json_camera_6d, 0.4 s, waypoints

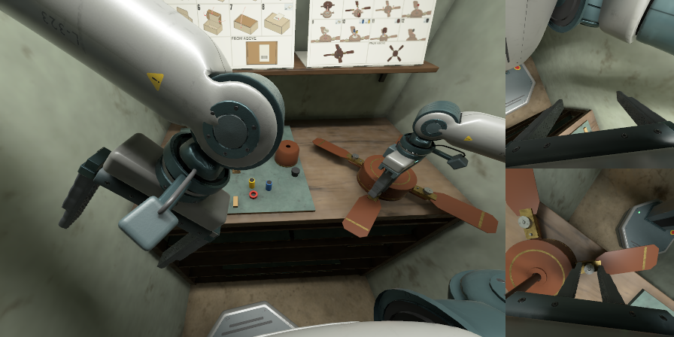R 408 71 598, 0 69 73, -86 37 -35, 38. L -190 104 271, -70 57 43, -71 -58 -39, 128. Base. Camera 558, 0 -68 -73
{"right": {"position": [0.408, 0.071, 0.598], "rotation": [0.509, 0.627, -0.591, -0.861, 0.367, -0.352], "gripper": 0.038}, "left": {"position": [-0.190, 0.104, 0.271], "rotation": [-0.033, 0.579, -0.814, -0.713, -0.585, -0.387], "gripper": 0.128}, "base": [0.000, 0.000, 0.000]}

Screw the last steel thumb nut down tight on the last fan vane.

{"right": {"position": [0.408, 0.070, 0.598], "rotation": [0.511, 0.626, -0.590, -0.860, 0.369, -0.353], "gripper": 0.000}, "left": {"position": [-0.190, 0.104, 0.270], "rotation": [-0.033, 0.579, -0.814, -0.713, -0.585, -0.387], "gripper": 0.128}, "base": [0.000, 0.000, 0.000]}
